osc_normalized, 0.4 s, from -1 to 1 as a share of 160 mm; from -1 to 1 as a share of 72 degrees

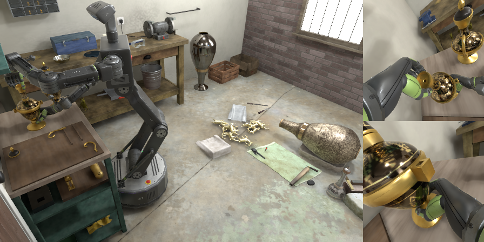R 600 14 840, 65 61 -46, 68 -73 0, 34, tips 16 19 124, 25 68 125, 8 68 124, -10 43 56, -22 42 51. L 597 16 1095, 0 1 -100, -62 79 0, 47, tips 16 -17 124, 21 -78 126, 3 -78 126, -13 -71 122, -28 -73 109. Base. Camera -20 1547 1785, -19 -79 -58, -97 24 0

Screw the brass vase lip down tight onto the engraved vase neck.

[0.000, 0.000, 0.000, 0.000, 0.000, 0.000, 0.61, 0.000, 0.000, 0.000, 0.000, 0.000, 0.000, 0.000, 0.000, 0.000, 0.000, 0.000, 0.000, 0.000, 0.000, 0.000, 0.003, 0.012, -0.001, 0.002, 0.003, -0.473, 0.34, 0.000, 0.000, 0.000, 0.000, 0.000, 0.000, 0.000, 0.000, 0.000, 0.000, 0.014, -0.006, 0.000, 0.000, 0.000, 0.000, 0.000, 0.000]
